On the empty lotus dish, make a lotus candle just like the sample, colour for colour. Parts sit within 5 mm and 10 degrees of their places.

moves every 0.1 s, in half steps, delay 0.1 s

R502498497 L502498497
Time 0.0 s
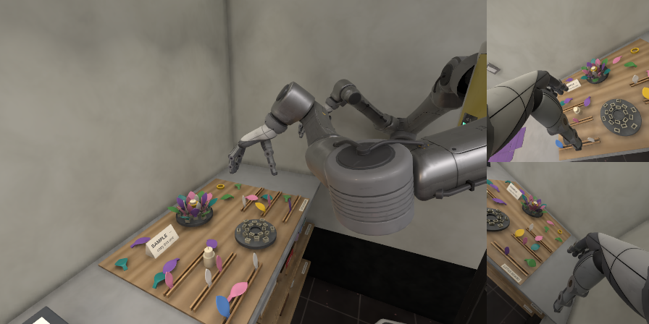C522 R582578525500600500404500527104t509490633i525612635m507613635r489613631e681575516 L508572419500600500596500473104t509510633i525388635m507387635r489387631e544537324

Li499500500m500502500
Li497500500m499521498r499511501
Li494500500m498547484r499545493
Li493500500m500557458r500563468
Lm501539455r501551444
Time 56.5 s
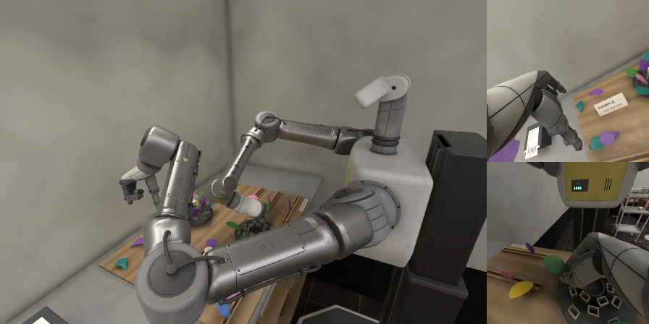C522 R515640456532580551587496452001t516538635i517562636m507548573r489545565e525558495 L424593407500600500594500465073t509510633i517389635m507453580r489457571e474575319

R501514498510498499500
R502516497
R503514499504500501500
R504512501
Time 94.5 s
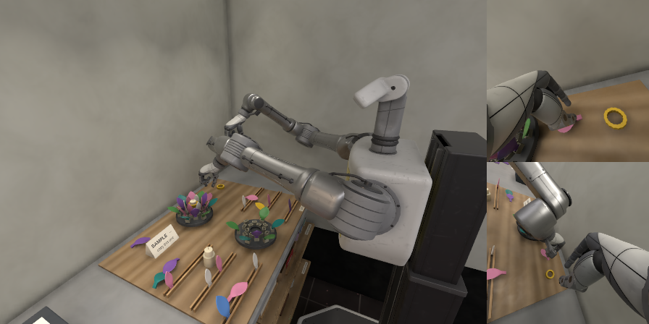C522 R487590549500600500403500474009t515532634i517567635m507547580r489544571e584586555 L453640526497599516599505487010t516468634i516431635m507453581r489457571e498564433

R504440545501554498500
R503444543501552498500i500501500
R504448538502546501500
R504462527502534501500
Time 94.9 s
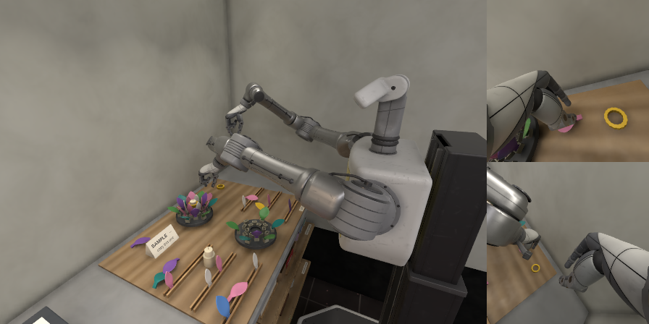C522 R487578559501600500401501510009t516532634i517568635m507548580r489544571e583578555 L453640526497599516599505487010t516468634i516431635m507453581r489457571e498564433

R503476514503522499500
R501486506
hold
hold
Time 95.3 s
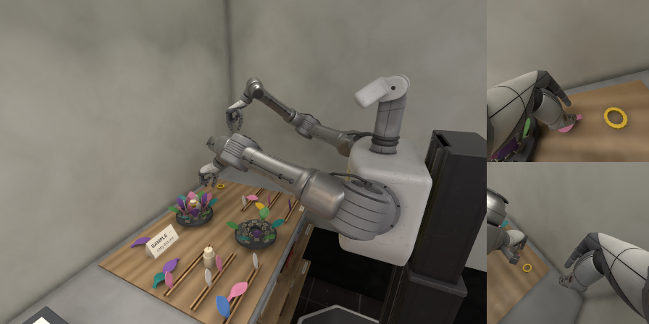C522 R487575561501600500402501520009t516532634i517568635m507548580r489544571e583576555 L453640526497599516599505487010t516468634i516431635m507453581r489457571e498564433

hold
L501518496
L499538494
L502546494
L501536496
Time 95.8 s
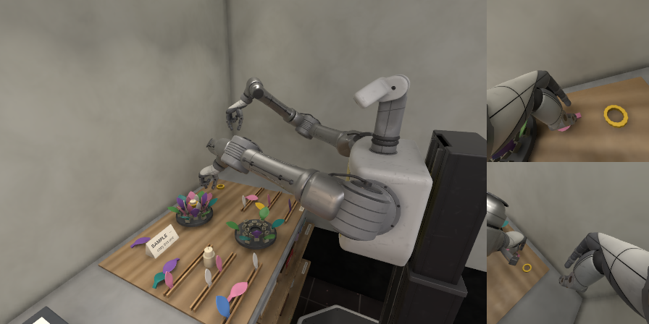C522 R487575561501600501402501520009t516532634i517568635m507548580r489544571e583576555 L452646526497599516599505487010t516468634i516431635m507453581r489457571e498568433

L502526497
L502514497
L502506497
R502498497500502500500
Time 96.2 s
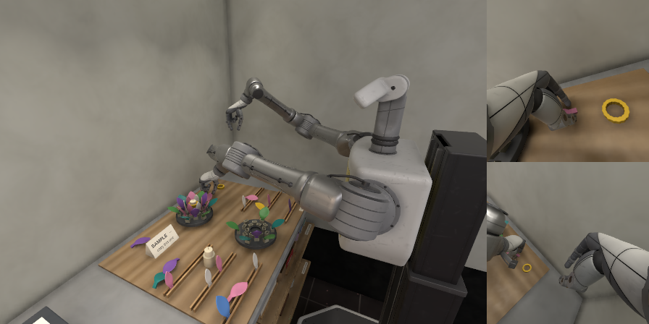C522 R487575561501600501402501520009t516532634i517568635m507548580r489544571e583576555 L453651526497599516599505487010t516468634i516431635m507453581r489457571e499571434

hold
hold
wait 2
L502494494
hold
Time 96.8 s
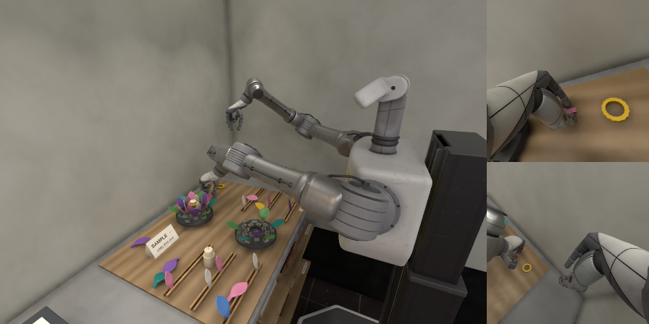C522 R487576561501600500402501521009t516532634i517568635m507548580r489544571e583576555 L453651526497599516599505487010t516468634i516431635m507453581r489457571e499571434

hold
hold
Lt500499500i500502500
Lt501496500i501505500
hold
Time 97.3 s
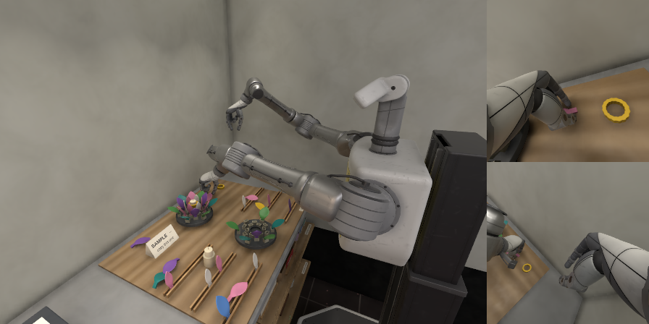C522 R487576561501600500402501521009t516532634i517568635m507548580r489544571e583576555 L452651526497599516599505487007t516466634i517433636m507453581r489457571e498571434

Lt501496500i501505500
Lt500496500i500505500
Li500505500
Lt500501500i500501500
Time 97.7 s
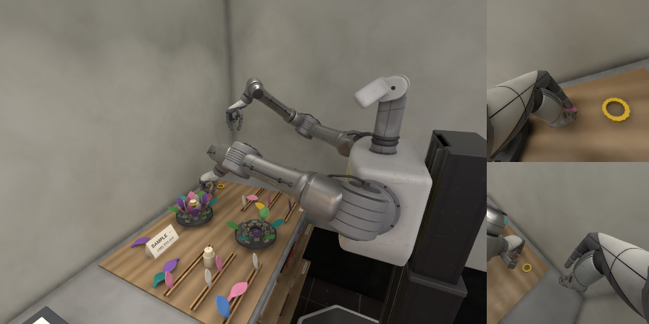C522 R487576561501600500402501521009t516532634i517568635m507548580r489544571e583576555 L452651526497599516599505487001t516463634i517438636m507453581r489457571e498571434

L502498494t500496499i501505498m500500498r500500499
Lt500495498i501506497m500500496r500500497
Lt501493498i501506498
L502496497t501493498m500500497r500500497
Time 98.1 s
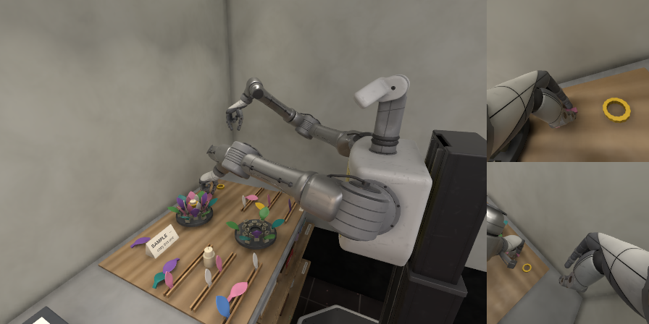C522 R487576561501600500402501521009t516532634i517568635m507548580r489544571e583576555 L452651526497599516599505487000t516462634i517440635m507453577r489457569e498571434

L502486497t501494499m500500497r500500497
L504474493t500494499m500500497r500500497
L517458478493492500500t500498499m500500497r500499498
R501496496 L532448459486484500500
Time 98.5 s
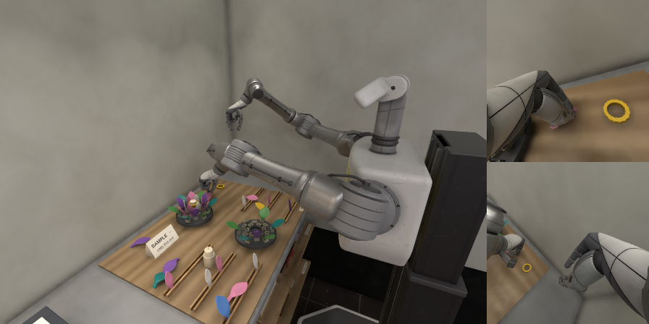C522 R487576561501600500402501521009t516532634i517568635m507548580r489544571e583576555 L454646524497599515599505488000t517459633i518442635m507453574r489456565e498566433

L549456436477474502500
L561470421471468500500t500499500i500502500
L569480413466464497500m500500501e525468514
L568486411464462496500e526478515
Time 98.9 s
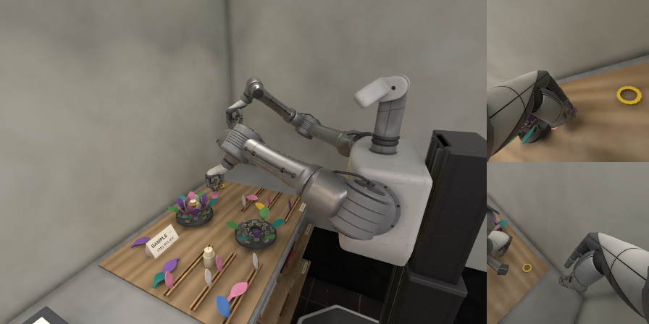C522 R487575561501600500402501521009t516532634i517568635m507548580r489544571e583576555 L465640509495600497600505508000t517459633i518443635m507453573r489456565e500554433

L568492411464462493500t500497500i501503499
L566494410463462490500m500500499
L566494410465462487500t500496499i501504499r500499499
L566496410467462485500t500496499
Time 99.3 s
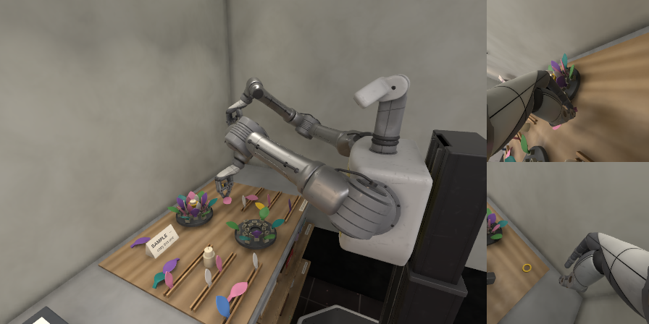C522 R487575561501600500402501521009t516532634i517568635m507548580r489544571e583576555 L479638490505596474594504534000t517458634i518443635m507453573r489455565e502551434

L565498408468462484500t500496499m500500499
L563498407466462483500t500497499i500505498
L563498407467462481500t500497499
L564500406471462479500t500497499i500503499e471520479
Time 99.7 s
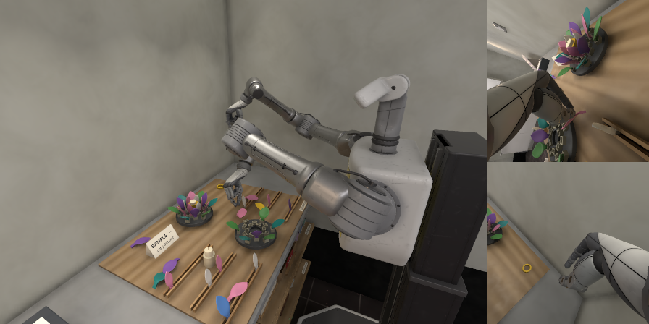C522 R487575561501600500402501521009t516532634i517568635m507548580r489544571e583576555 L493638472524588458583504556000t517458634i518445635m507453572r489455564e498553431

L564500406472462477500e474510478
L551500421478468479500t500500501i500500501m500500508r500502507e479504481
L527498458487482487500t500498501i500501501e489506491
L509498487t500497501e496514499
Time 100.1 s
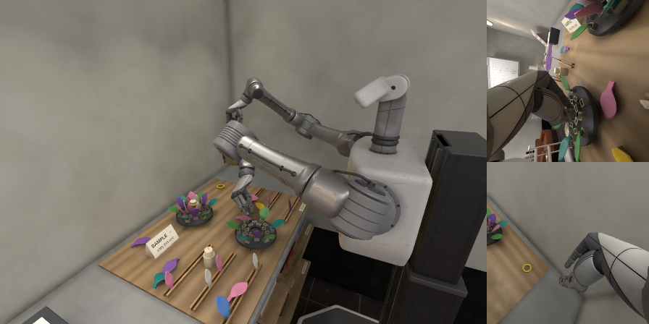C522 R487575561501600500402501521009t516532634i517568635m507548580r489544571e583576555 L504638457543578454570503571000t517458635i518443636m507453578r489457570e494552426

Lt500498499i500503499e499516504
Lt501494498i501506498m500500499r500500499
Lt501495498i501503499m500500498r500499498
Lt501495499i500501500
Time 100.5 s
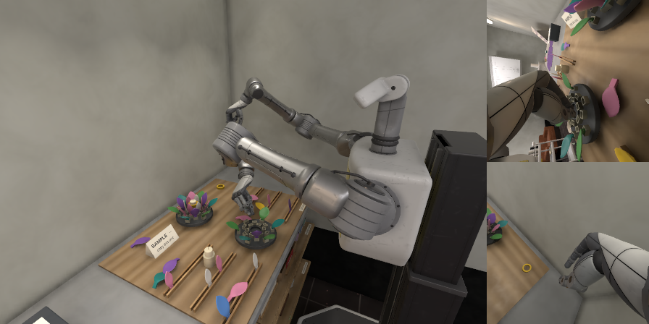C522 R487576561501600500402501521009t516532634i517568635m507548580r489544571e583576555 L504638457544577453570503572000t517459635i518446635m507453579r489456570e493553426

hold
Lt501494499i500502499r500500501
L501498498502500501500t501494498i501504498r500501500
L497498501506496506500t500499499i500499500m500500501r500501500
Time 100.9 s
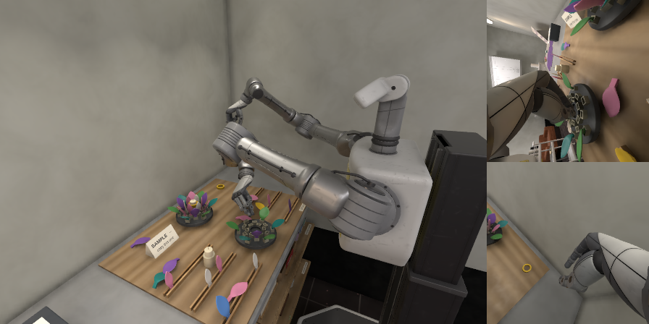C522 R487575561501600500402501521009t516532634i517568635m507548580r489544571e583576555 L504638457544577454570503572000t517457635i518444636m507453578r489456570e493553426

L492496505511490512500t499507499i499492500m500500502r500500501
L488496511519482522500t498512500i498487501r500500502
L482496517526476534500i498489500
L480496523529470543500t499505500
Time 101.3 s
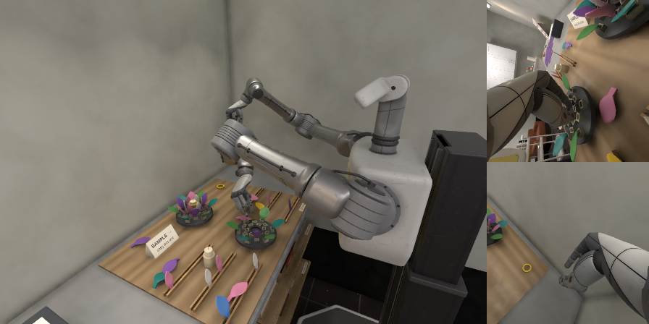C522 R487575561501600500402501521009t516532634i517568635m507548580r489544571e583576555 L501638460536588468560504580008t516467634i516433636m507452580r489457571e492549424

L478494526530468546500i500498499
L480496527528466549500
L481498526525468550500
L482500524520470549500
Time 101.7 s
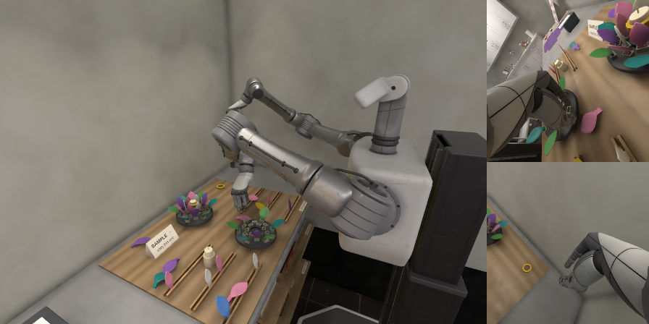C522 R487575561501600500402501521009t516532634i517568635m507548580r489544571e583576555 L495638467507599492538505592010t516467634i517431635m507452580r489457571e495543424

L483502522516474544500e534492529
L489508517511480531500e527504528
L495512508505488518500e517512521
hold
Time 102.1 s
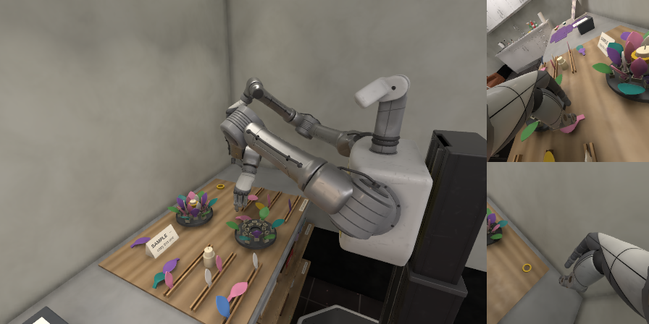C522 R487575561501600500402501521009t516532634i517568635m507548580r489544571e583576555 L491640472485599499523505597010t516467634i517431635m507452580r489457571e500542429

L499502497501500503500
hold
hold
hold
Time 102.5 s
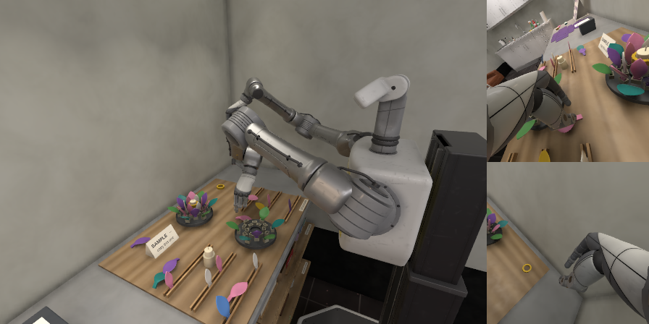C522 R487575561501600500402501521009t516532634i517568635m507548580r489544571e583576555 L491640472483599499523505597010t516467634i517431635m507452580r489457571e501543430

hold
L501500498
hold
L501500498
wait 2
L501502496
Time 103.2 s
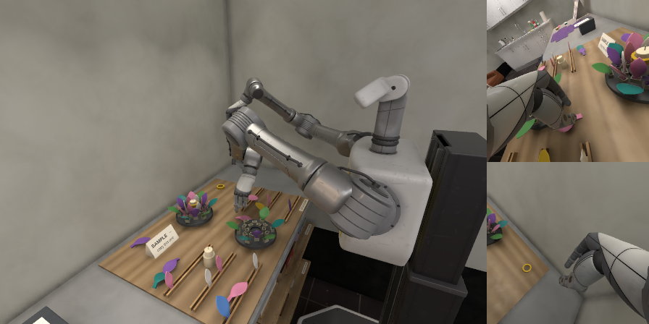C522 R487575561501600500402501521009t516532634i517568635m507548580r489544571e583576555 L491641472483599499523505597010t516467634i517431635m507452580r489457571e501543430

L501520496
L501538496500498500500
L501544498
L501538498e491544506
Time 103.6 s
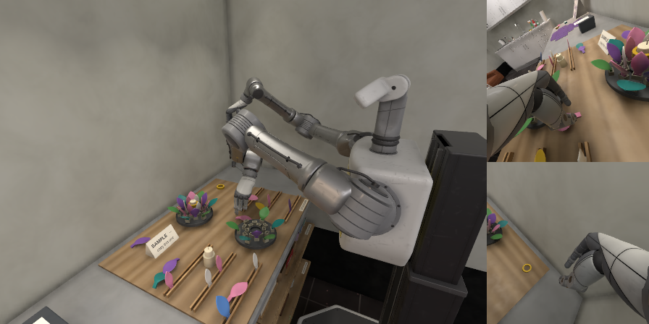C522 R487575561501600500402501521009t516532634i517568635m507548580r489544571e583576555 L491646472484599499522505597010t516467634i517431635m507452580r489457571e500548431

L502526497e489538502
L501516496e488532500
L499506497
hold
